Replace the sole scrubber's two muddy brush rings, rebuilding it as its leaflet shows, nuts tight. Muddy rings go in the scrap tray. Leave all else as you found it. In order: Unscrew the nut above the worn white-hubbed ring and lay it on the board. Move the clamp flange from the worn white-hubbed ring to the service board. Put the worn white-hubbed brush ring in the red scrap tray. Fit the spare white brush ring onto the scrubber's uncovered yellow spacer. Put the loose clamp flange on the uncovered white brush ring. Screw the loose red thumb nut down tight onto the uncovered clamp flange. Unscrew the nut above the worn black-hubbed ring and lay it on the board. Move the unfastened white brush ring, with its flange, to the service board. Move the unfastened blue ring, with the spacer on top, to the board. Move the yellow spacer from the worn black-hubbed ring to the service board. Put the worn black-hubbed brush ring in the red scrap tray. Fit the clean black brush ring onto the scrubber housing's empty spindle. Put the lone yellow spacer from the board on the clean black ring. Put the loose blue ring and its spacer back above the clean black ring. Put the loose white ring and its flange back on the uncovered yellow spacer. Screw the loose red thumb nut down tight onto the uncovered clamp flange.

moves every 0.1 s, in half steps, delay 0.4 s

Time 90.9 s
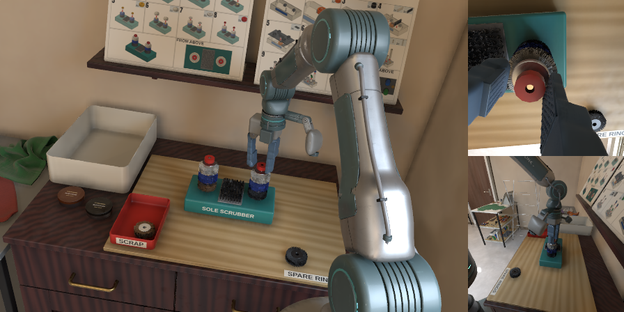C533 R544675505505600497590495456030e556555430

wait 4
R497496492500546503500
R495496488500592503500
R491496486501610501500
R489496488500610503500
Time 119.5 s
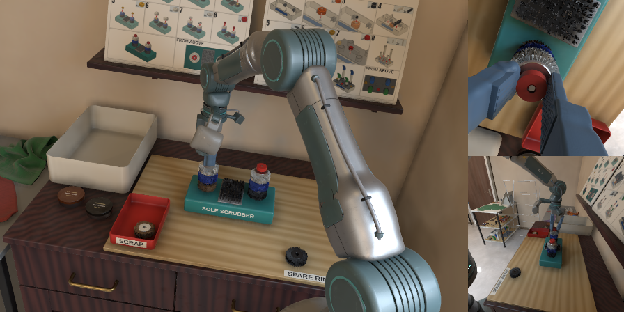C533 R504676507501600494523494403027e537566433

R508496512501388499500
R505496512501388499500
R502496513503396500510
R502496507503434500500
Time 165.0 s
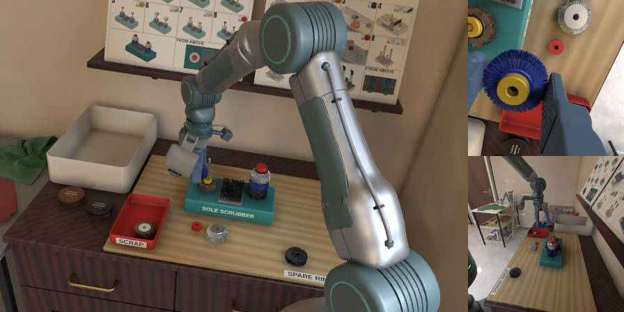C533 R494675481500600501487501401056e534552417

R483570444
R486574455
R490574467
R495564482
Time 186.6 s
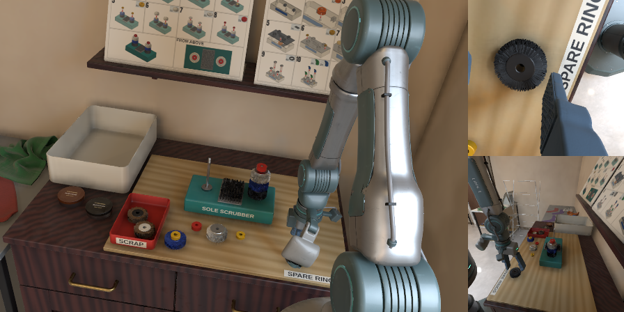C533 R564704450500600500487500401068e566548423

R501526499
R500518500
R500508503
R500500503
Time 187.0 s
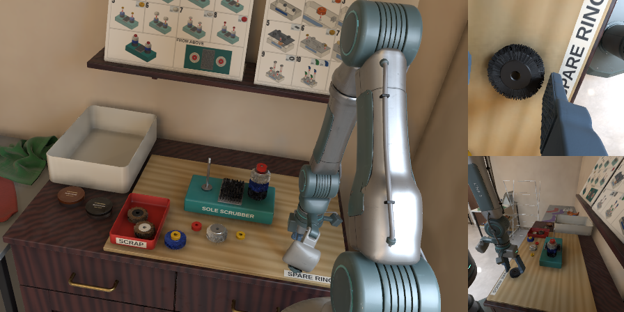C533 R565708450500600500487500401068e567551426

R501498501
hold
R501498499500500500460
R500498497500500500460
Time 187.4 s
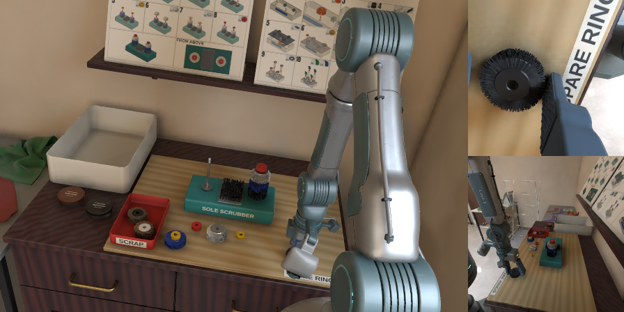C533 R565712450500600500487500401068e566554430

R499498499500500500460
hold
R501498499501500501460
R501498499501500501490
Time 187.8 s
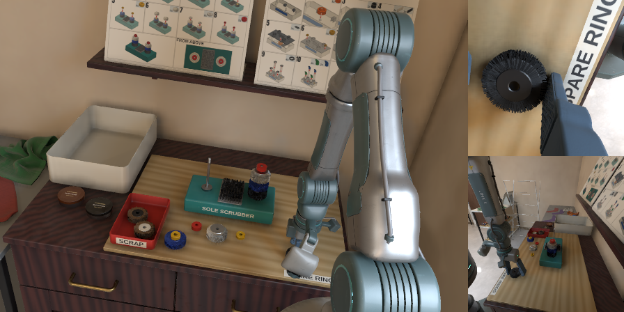C533 R565712451500600500487500401068e567554430

R500498497500500500490
R500498497500500500490
hold
hold
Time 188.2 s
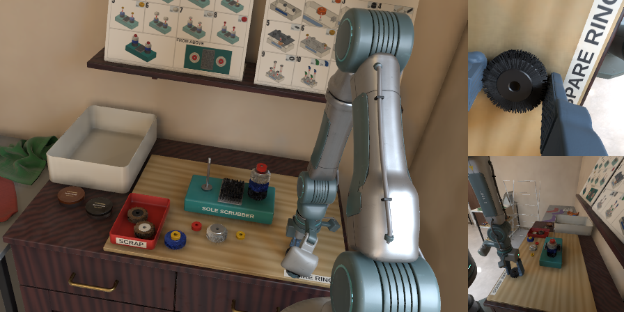C533 R565712451500600500487500401056e567554430

hold
hold
hold
R500480497
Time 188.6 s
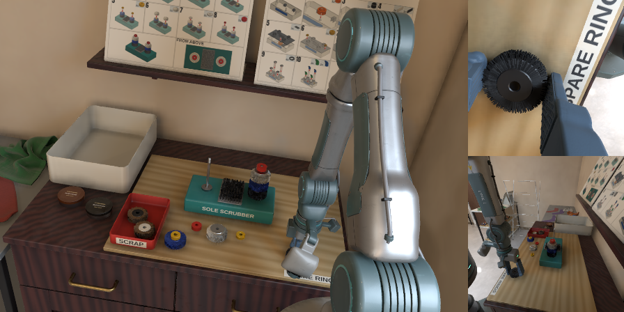C533 R565712451500600501487500401056e567554430

R497460500
R490436508
R477420517
R461416532
R444422544
R433432553
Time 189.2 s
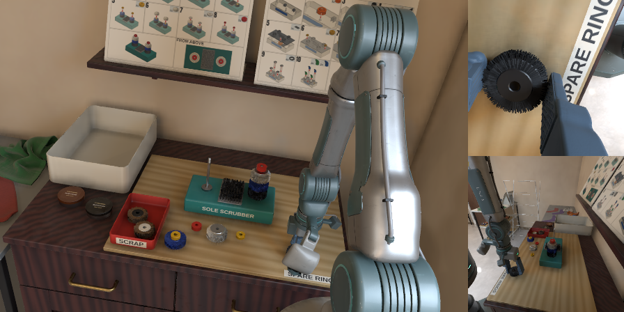C533 R565707451500600500487500401056e566549424

R429440557
R427446560
R425452562
R424456561
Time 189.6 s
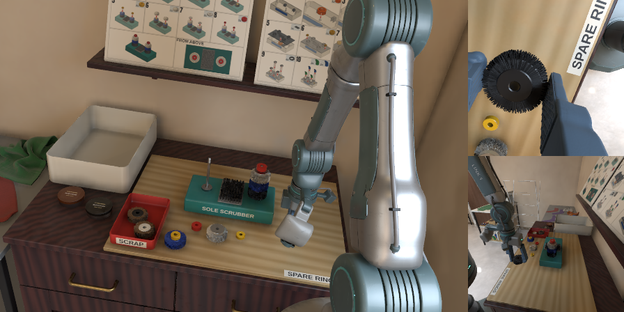C533 R558692457500600501487501401056e563542415

R422458562
R422458562
R422462562
R423464565
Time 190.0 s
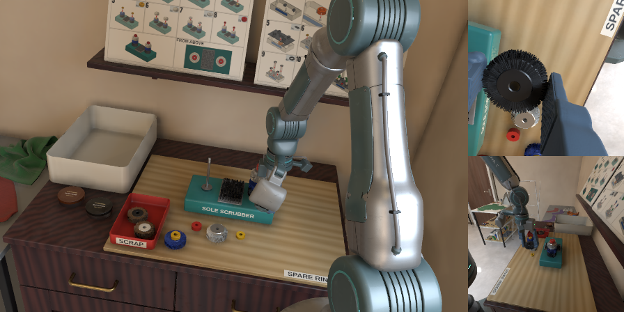C533 R542681470500600500487500401056e557541413

R423468565
R423472565
R425476562
R437488551
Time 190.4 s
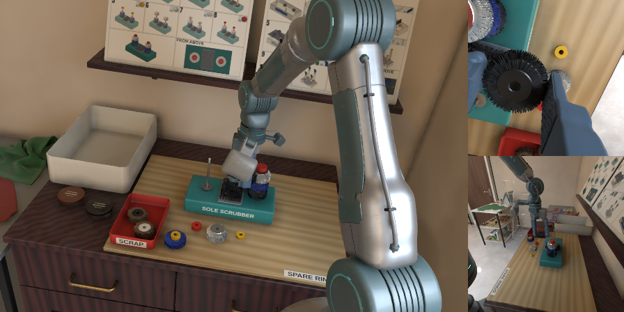C533 R525673484500600500487500401056e550545416

R454502536
R477518520
R495524506
R501518499
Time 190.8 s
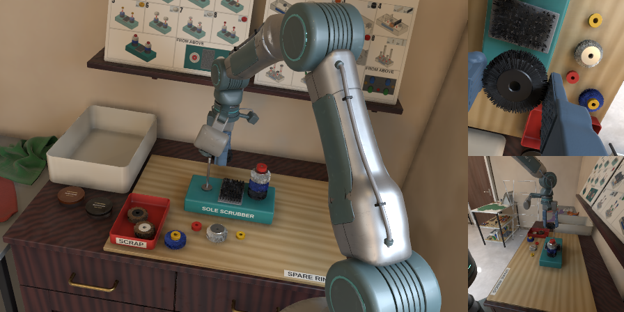C533 R507667500500600500487500401056e540556425

R503504497
hold
hold
hold
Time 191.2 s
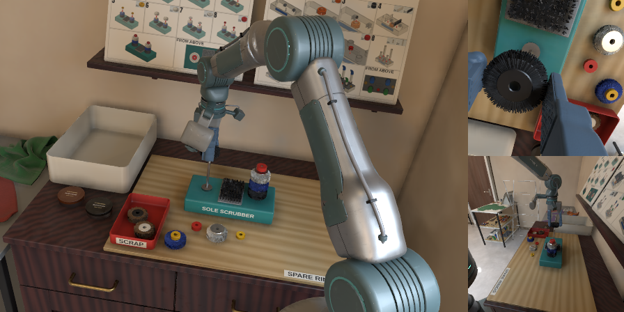C533 R502671504500600500487500401056e538560428

hold
R504496498
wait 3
R501500496
R503502494
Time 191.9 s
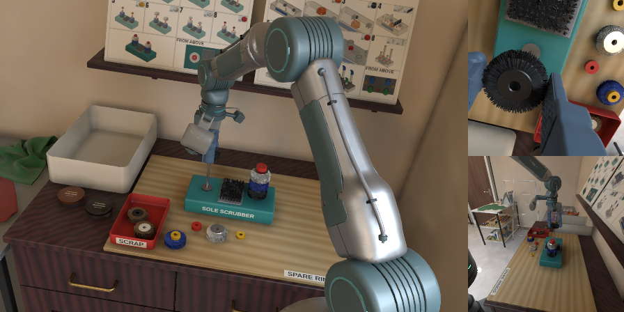C533 R502671504500600500487500401056e538560428

R503508497
R503516497
R503534497
R503548497
R501562499
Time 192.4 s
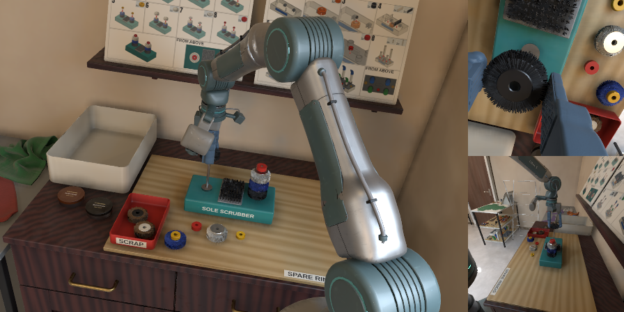C533 R502672503500600500487500401056e538560428

R501572499
R501572499
R503566497
R503548497
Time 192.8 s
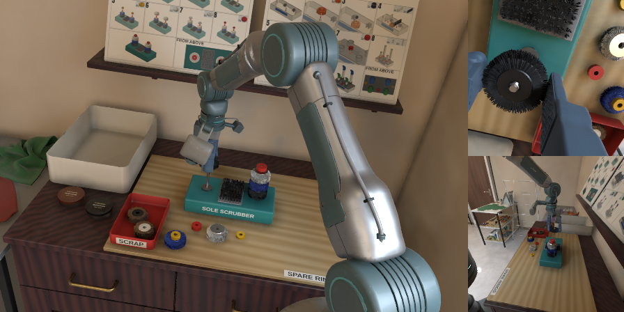C533 R502681503500600500487500401056e537563430

R503530497500500500512
R501510499
hold
hold
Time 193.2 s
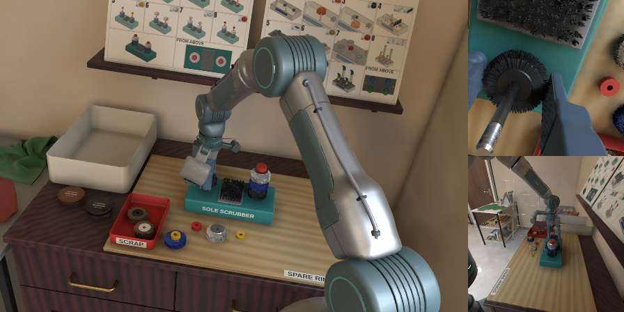C533 R502696503500600500487500401056e534570435

R503498497
hold
hold
hold
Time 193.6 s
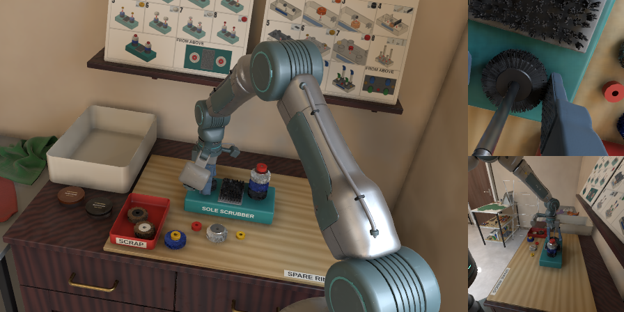C533 R502699503500600500487500401068e534573436

R501494496
R503490494
R503476494
R501460496
R503432497
R503410497
R503398497
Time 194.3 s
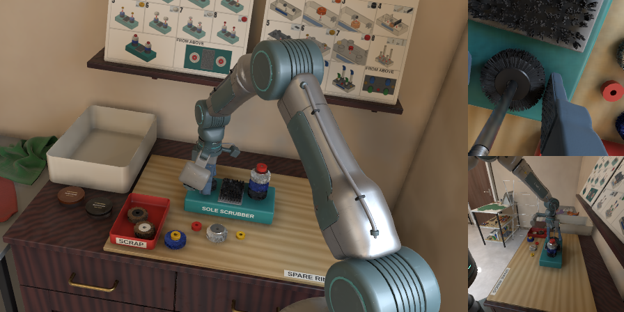C533 R502698503500600500487500401068e534572436

R503402497500500500467
R507424493
R516448482
R533476460497500500500
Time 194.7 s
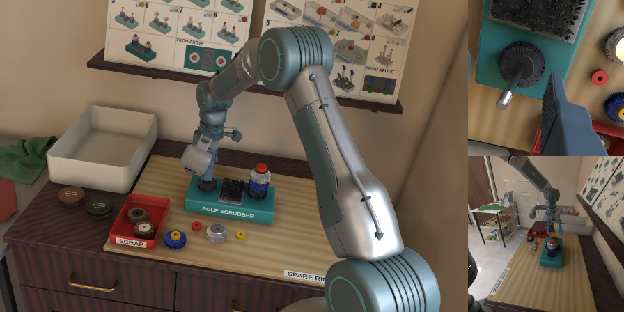C533 R502683503500600500487500401068e536565432

R551496441494500500500
R561516426494500500500
R565530422494500500500
R564546423494500500500
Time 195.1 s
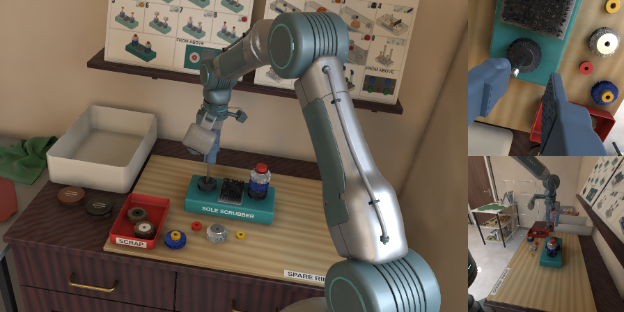C533 R504669500500600500488500401035e539557426

R560558430494500500500
R552572439493500499500
R545580447492500500500
R533588460
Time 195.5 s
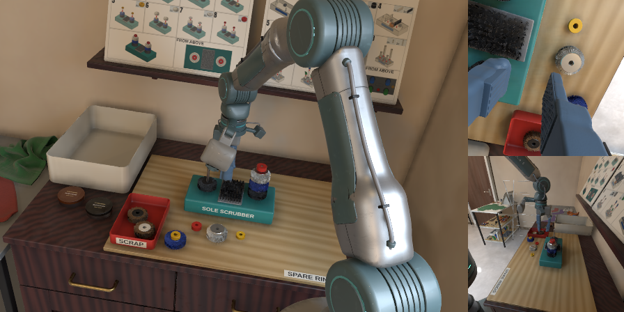C533 R518675483499600496488496401035e546548419

R524588473494500500500
R512570484
R505546491497500500500
R501520496
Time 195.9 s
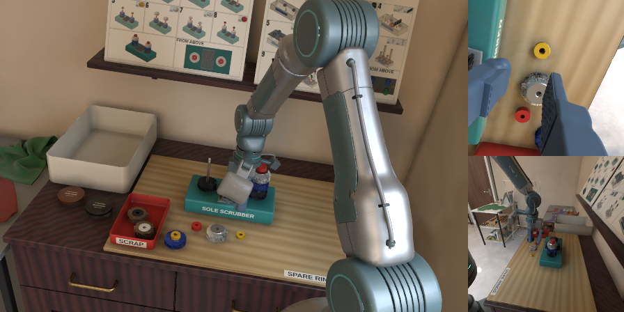C533 R527690473499600492488492401035e548550421

R503506497
hold
hold
R501512499
